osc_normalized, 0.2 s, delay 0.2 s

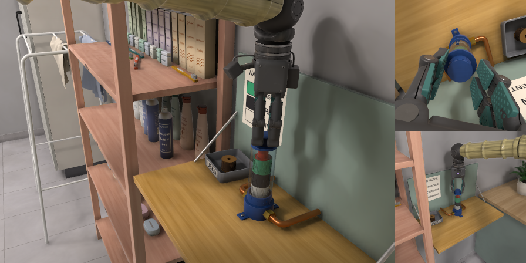R 859 -500 193, 0 0 -100, 69 72 0, 45. Camera 403 -951 482, 50 76 -42, 84 -55 0

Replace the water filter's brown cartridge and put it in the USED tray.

[0.000, 0.000, 0.000, 0.000, 0.001, 0.137, 0.20]
